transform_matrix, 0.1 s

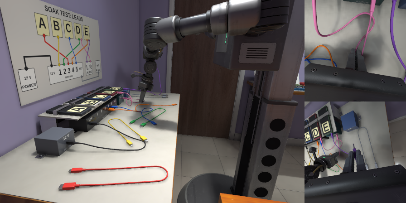R 527 -326 223, 39 29 -87, 0 -95 -31, 8. L 535 -100 31, 26 -4 -96, -15 -99 0, 3. Base. Camera 314 873 321, 15 -95 -29, -99 -16 2
right matrix: 0.921 -0.004 0.390 0.527 -0.126 -0.950 0.287 -0.326 0.369 -0.314 -0.875 0.223; gripper: 0.008
left matrix: 0.954 -0.145 0.261 0.535 -0.140 -0.989 -0.038 -0.100 0.264 0.000 -0.965 0.031; gripper: 0.003
base: 0.000 0.000 0.000

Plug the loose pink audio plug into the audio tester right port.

right matrix: 0.921 -0.004 0.390 0.526 -0.126 -0.950 0.287 -0.326 0.370 -0.313 -0.875 0.224; gripper: 0.000
left matrix: 0.955 -0.149 0.255 0.518 -0.143 -0.989 -0.040 -0.100 0.258 0.002 -0.966 0.026; gripper: 0.005
